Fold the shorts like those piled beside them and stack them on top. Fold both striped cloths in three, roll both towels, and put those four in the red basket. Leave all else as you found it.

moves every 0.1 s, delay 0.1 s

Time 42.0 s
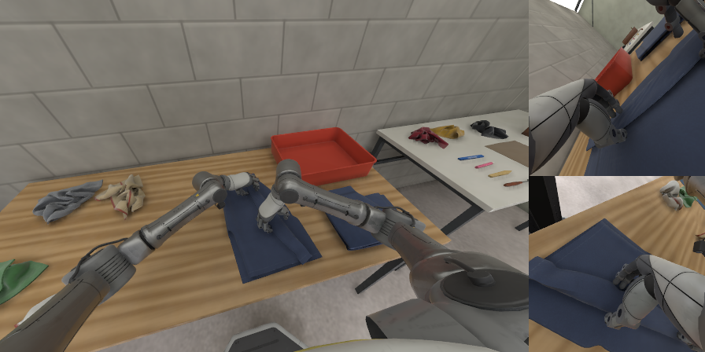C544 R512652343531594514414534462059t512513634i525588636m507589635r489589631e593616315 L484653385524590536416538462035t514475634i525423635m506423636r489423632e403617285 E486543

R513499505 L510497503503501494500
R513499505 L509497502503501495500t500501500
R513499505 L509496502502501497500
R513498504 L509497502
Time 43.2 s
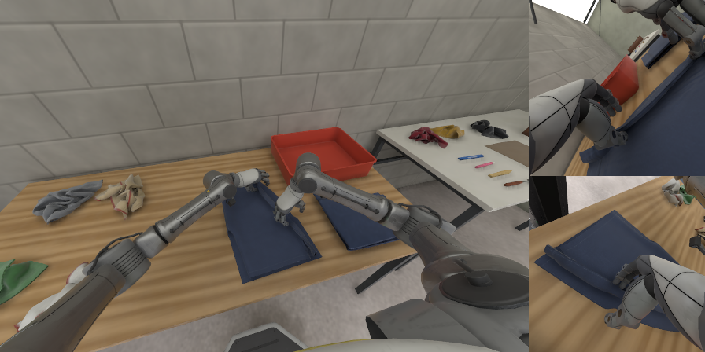C544 R528650350531594514414534462059t512513634i525588636m507589635r489589631e605611311 L495651390532587539418546465040t514478634i525421635m506421636r489420632e410617289 E486543

hold
hold
R500499499 L500499499
hold
hold
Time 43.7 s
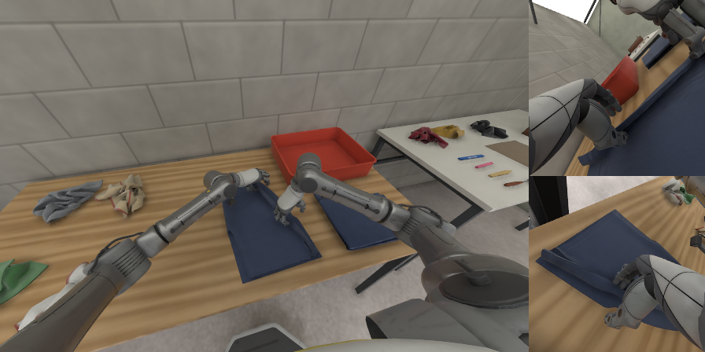C544 R528651350531594514414534462059t512513634i525588636m507589635r489589631e605611311 L495651390532587539418546465040t514478634i525421635m506421636r489420632e411617290 E486543

R500499499
hold
R500499499
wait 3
R505499501 L503499501
R510500503 L507499503
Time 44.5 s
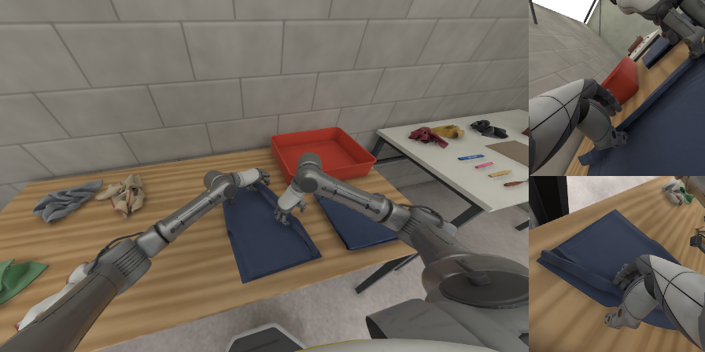C544 R529651350531594514414534462059t512513634i525588636m507589635r489589631e605611311 L495651390532587539418546465040t514478634i525421635m506421636r489420632e411617290 E486543

R513500504 L510499504
R513500504 L510499503
R513500505 L510499503
R513500504 L509499503
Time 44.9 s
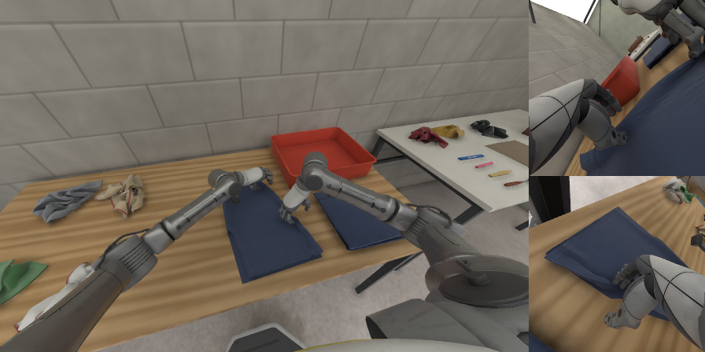C544 R534651352531594514414534462059t512513634i525588636m507589635r489589631e609609310 L499651392532587539418546465040t514478634i525421635m506421636r489420632e414616292 E486543

R512499504 L507499503501500500500
R512499504 L505499502
R512500503 L505499502
R512500503 L505499502
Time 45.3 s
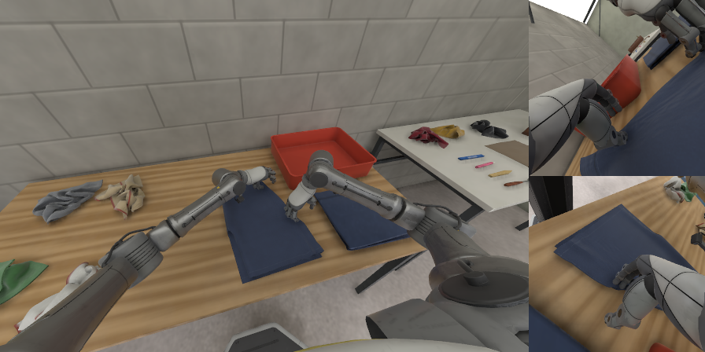C544 R539651354531594514414534462059t512513634i525588636m507589635r489589631e612607308 L502651394532586539418546465040t514478634i525421635m506421636r489420632e417616293 E486543

R512499503 L504499501
R511497503 L503497500
R508489500 L501488497
R505480498 L498479493
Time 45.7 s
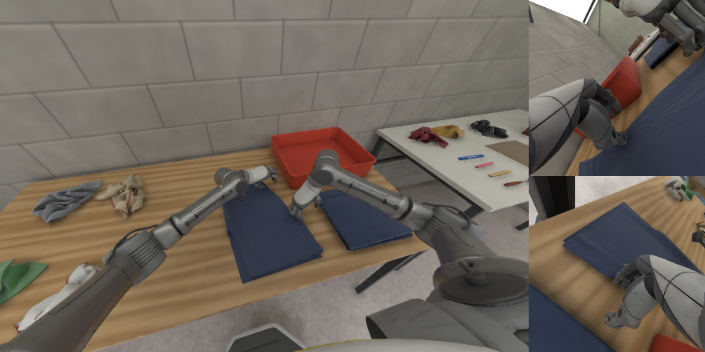C544 R544651356531594514414534462059t512513634i525588636m507589635r489589631e615605307 L504651395532586539418546465040t514478634i525421635m506421636r489420632e419615294 E486543

R503475496 L495475490
R502474496 L494474489
R503474496 L495474489
R503475496e502491505 L496476491
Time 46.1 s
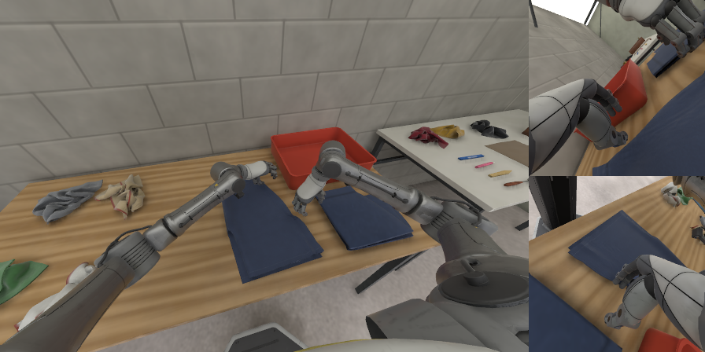C544 R546641355531594515414534462059t512513634i525588636m507589635r489589631e618600308 L502641392532586539418546465040t514478634i525421635m506421636r489420632e415615293 E486543

R502484497e500496503 L498485494
hold
hold
L499499499
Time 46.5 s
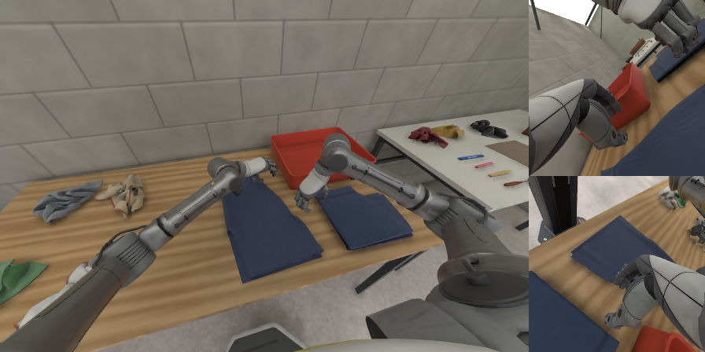C544 R547636354531594514414534462059t512513634i525588636m507589635r489589631e619598309 L502636390532586539418546465040t514478634i525421635m506421636r489420632e413615293 E486543

hold
R499499498
hold
R498499498 L498499498
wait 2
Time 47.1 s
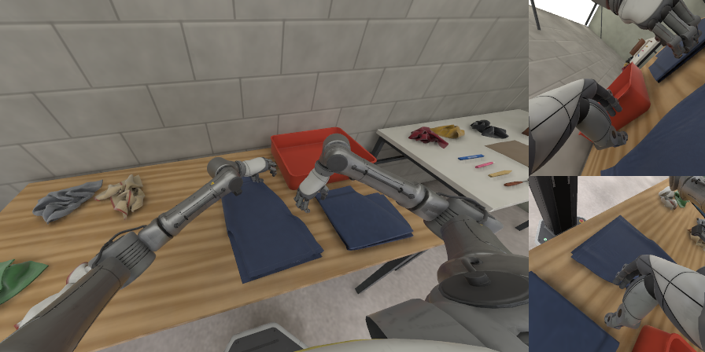C544 R546636354531594514414534462059t512513634i525588636m507589635r489589631e618598309 L501636390532586539418546465040t514478634i525421635m506421636r489420632e413614293 E486543

L499498499
hold
R498499499500502501500t500498500i500503500m500503500r500503500 L498499496499498500500t500503500i500497500m500497500r500497500
R494500500500509502500t499494500i500506500m500506500r500507500 L494501490497493499500t499506500i500493500m500493500r500494500
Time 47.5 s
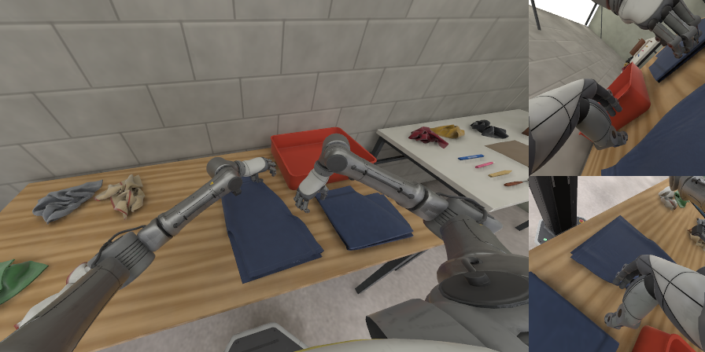C544 R546636354531594514414534462059t512513634i525588636m507589635r489589631e618598309 L501636390532586539418546465041t514478634i525421635m506421636r489420632e412614293 E486543

R491501500501514503500t499494500i500506500m500506500 L491501485495489499500t498509500i500491500m500490500r500491500
R489501500501517503500 L490502482494487499500t498511500i500490500m500489500r500489500
R489501501501517504500 L490501482494487499500t498511500i500490500m500490500r500489500
R490502501501517504500 L490502483494486499500t499507500
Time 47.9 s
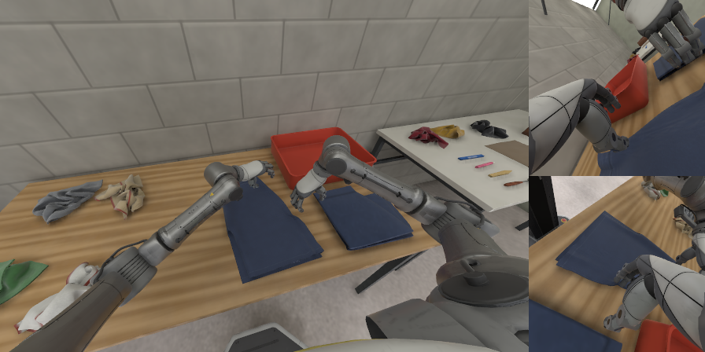C544 R543637354529595509407531480071t511507634i525595636m507595635r489596631e618600308 L498637384527589537426544449063t512488634i525410635m507409636r489409632e414622286 E486543

R490502501501516504500 L489502484494486500500e507516483
R489502500501516504500 L489502484494487500500e501511487
R489502501502517504500 L489502483494487500500e499508489
R490502501502517504500 L489502483494487499500e501509489
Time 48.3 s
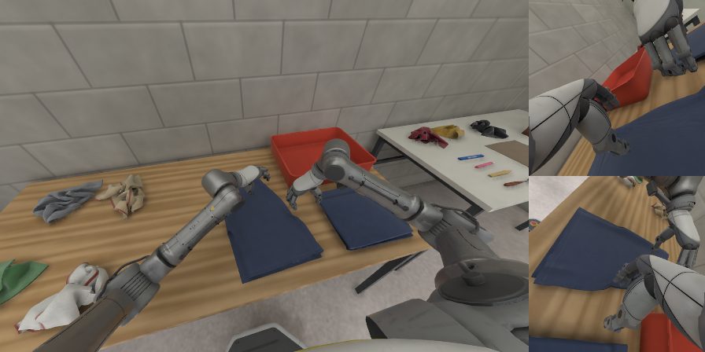C543 R538638355525597503403525503072t511507634i525595636m507595635r489596631e617605305 L493638378521592534438539433072t511493634i525405635m507405636r489404632e416629279 E486543

R490501501502517504500 L490501483495486499500e499507490
R490502500501516504500 L490501484495486500500e498505492
R490502500501516504500 L490502484494487500500e502506492
R489502501501517504500 L490502484494487499500e505507492
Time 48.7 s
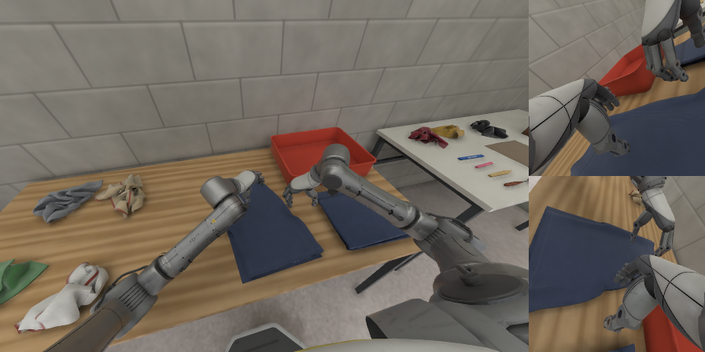C543 R534639356520598499406519527072t511507634i525595636m507595635r489596631e615610302 L488639371516594531453534419072t511493634i525405635m507405636r489404632e415632274 E486543

R490502501501517503500 L490502483494487499500e500504494
R490502500501517503500 L489502483494487500500e497501497
R490501500502516504500 L489502484494487500500e501503496
R489502500502516504500 L489502484493487500500e504504495
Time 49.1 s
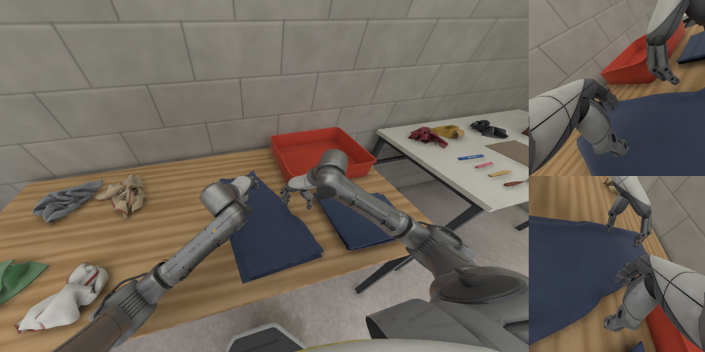C543 R530640356514599496414514549072t511507634i525595636m507595635r489596631e611616299 L484640364512596525470527409072t511493634i525405635m507405636r489404632e415635271 E486543

R490502500502517504500 L490502484493487499500e500501498
R490502500501517503500 L490502484494487499500e497499500
R489502500501516503500 L489502484494487500500e501502498
R489502501501516504500 L489501484494487500500e507504496
